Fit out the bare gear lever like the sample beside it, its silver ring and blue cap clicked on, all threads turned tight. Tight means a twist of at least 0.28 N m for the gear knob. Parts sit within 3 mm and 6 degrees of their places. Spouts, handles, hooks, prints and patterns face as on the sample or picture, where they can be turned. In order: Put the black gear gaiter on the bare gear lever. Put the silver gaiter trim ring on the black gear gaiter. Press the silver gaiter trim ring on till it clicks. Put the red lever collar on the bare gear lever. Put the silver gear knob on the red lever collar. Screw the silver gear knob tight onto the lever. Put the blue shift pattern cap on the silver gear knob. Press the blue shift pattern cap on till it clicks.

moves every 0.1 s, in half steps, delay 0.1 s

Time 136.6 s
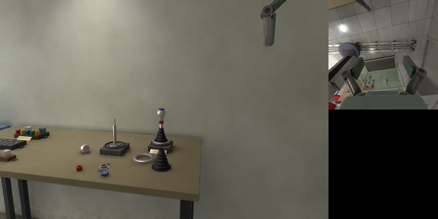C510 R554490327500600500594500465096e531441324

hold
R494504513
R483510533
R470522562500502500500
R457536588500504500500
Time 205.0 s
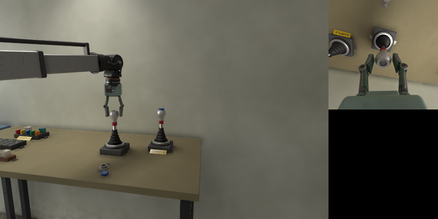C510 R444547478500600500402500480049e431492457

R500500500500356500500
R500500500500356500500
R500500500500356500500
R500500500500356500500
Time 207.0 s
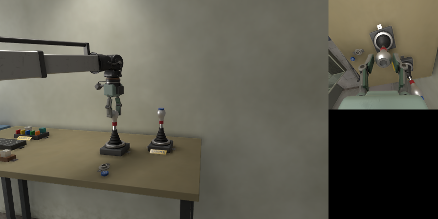C510 R444547478500600500534500594049e431492457

R500500500500356500500
R500500500500356500500
R500500500500382500500
R500500500500426500500
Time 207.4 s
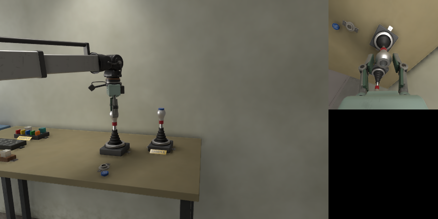C510 R444547478500600500453500588049e431492457

hold
hold
R500500500500498500483
hold
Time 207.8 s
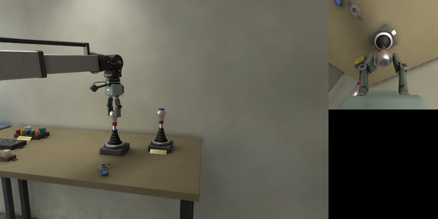C510 R444547478500600500427500568049e431492457

hold
hold
hold
hold
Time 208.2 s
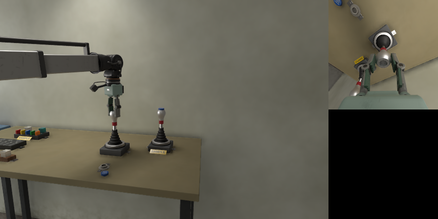C510 R444547478500600500427500568039e431492457

hold
R500500500500500500490
hold
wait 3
R500500500500544500500
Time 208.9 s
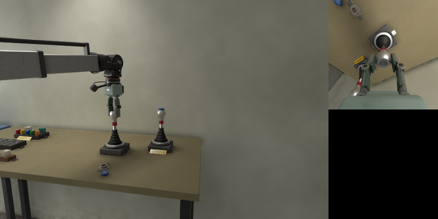C510 R444547478500600500427500568039e431492457

R500500500500588500500
R500500500500624500500
R502502499500634500500
R502500499500636500500
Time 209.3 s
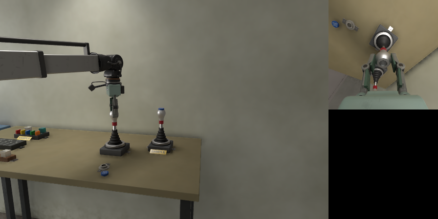C510 R444547479500600500467500595039e431492457

R502500499500636500500
R500500500500636500500
R500500500500636500500
R500500500499636498500
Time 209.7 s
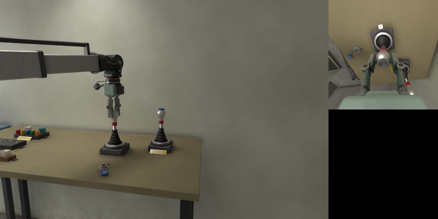C510 R444547479500600500544500590039e431492457

R501500497499636498500
R501500497499636498500
R501500497500636500500
R501502497500636500500
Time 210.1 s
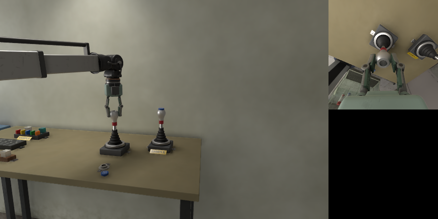C510 R444547479500600500595500532039e431492457

R499502498500638500500
R499502498500640500500
R500500500499644498490
R500500500500642500490
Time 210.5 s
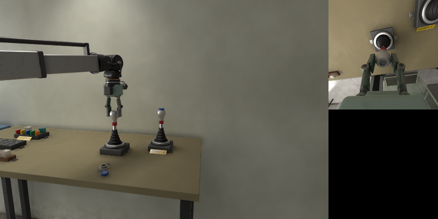C510 R444547478500600500590500457040e431492457

R500500500500642500490
R502500499500642500500
R502498499500636500500
R502498499500600500500
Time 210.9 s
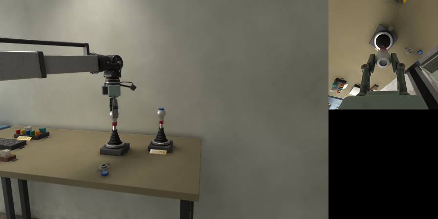C510 R444548478500600500533500406040e431492457

hold
hold
hold
hold
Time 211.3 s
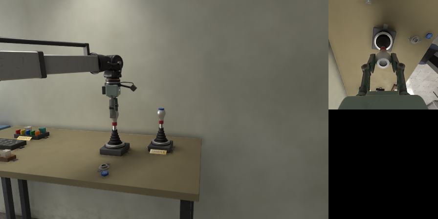C510 R444548479500600500502500400040e431492457

hold
hold
hold
R500498500500504500512
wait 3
R500500500
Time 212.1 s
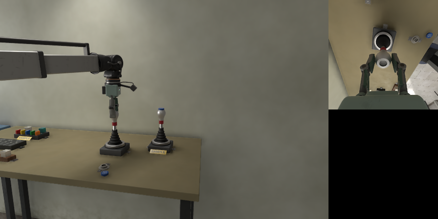C510 R444547478500600500500500400051e431492457

R500502500500500500500
R500488500500502500500
R500464500500506500500
R499430498500514500500
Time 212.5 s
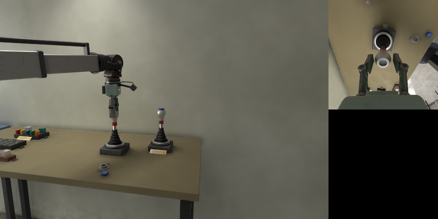C510 R444546478500600500499500400052e431492457

R500398494500522500500
R500378487500530500500
R501370477500534500500
R502384460500534500500
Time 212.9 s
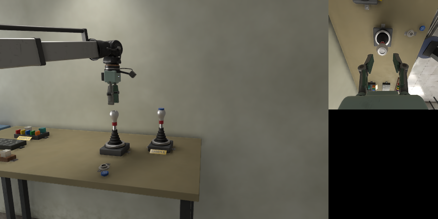C510 R444527477500600500484500401052e431474456

R504410440500530500500
R506454420500530500500
R507506403500530500500
R507552397498532501500
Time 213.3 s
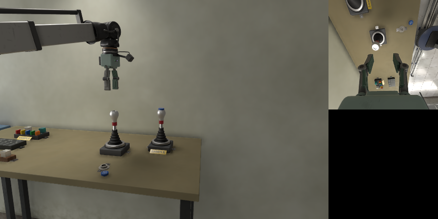C510 R445516467500600501468501405052e431465448

R506582401498532501500
R506598410500534500500
R505604417500534500500
R504610421500534500500
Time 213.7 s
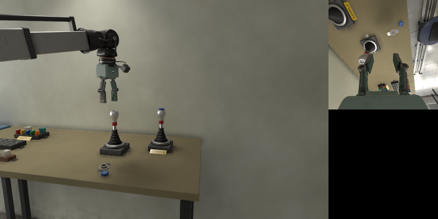C510 R446531449500600500448500414052e431479429

R505612425500534500500
R504614427500534500500
R504616429500534500500
R503618432500534500500
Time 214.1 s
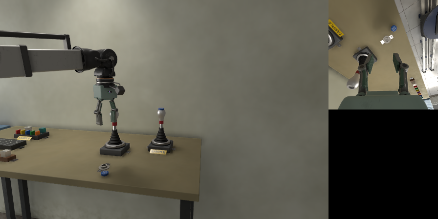C510 R447551436500600500432500426052e431495417

R504618434500534500500
R505614437499532498500
R504610442499532498500
R501594451500526500500
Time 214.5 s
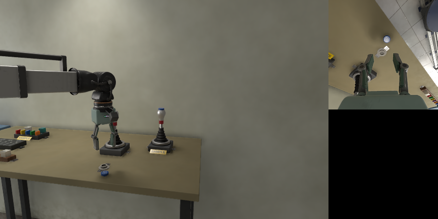C510 R447568427500600500421500439052e431508409

R501570464500520500500
R501542479500512500500
R501520489
hold
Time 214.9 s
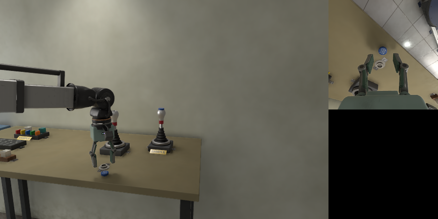C510 R448580421500600500414500449052e431520402

hold
hold
R501514502
R501528502
R503536503
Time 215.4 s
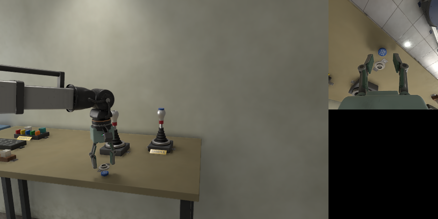C510 R448581421500600500414500449052e431522402

R503536503
R503528501
R500520500
R500512500
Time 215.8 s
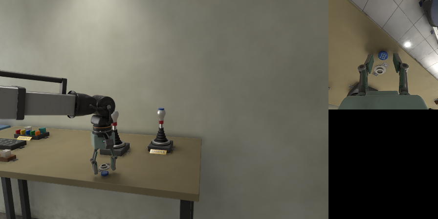C510 R448587421500600500414500449052e431526403

hold
hold
R500500500500500500467
hold
